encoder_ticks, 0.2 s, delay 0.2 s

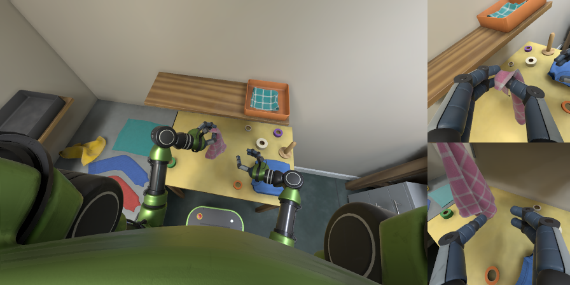R joints 14 -27 118 72 -92 17, 410 -97 241, 75 52 -41, 57 -82 0, 41, tips 0 -30 146, 12 28 147, -12 29 147. L joints -2 -14 133 53 -96 29, 468 58 350, 76 -49 -42, -64 -66 -40, 0, tips 0 4 141, 12 -6 145, -12 -4 144. Torso joints 751. Base. Camera 94 8 957, 45 6 -89, 13 -99 0
2209,1746,3391,2867,1000,2240,41,0,-30,146,12,28,147,-12,29,147,2030,1886,3565,2646,951,2378,0,0,4,141,12,-6,145,-12,-4,144,751,0,0,2048

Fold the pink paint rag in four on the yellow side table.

2209,1746,3391,2867,1000,2240,41,0,-29,146,12,29,147,-12,28,147,2078,1904,3506,2742,929,2262,0,0,-10,133,12,7,138,-12,7,139,751,0,0,2048
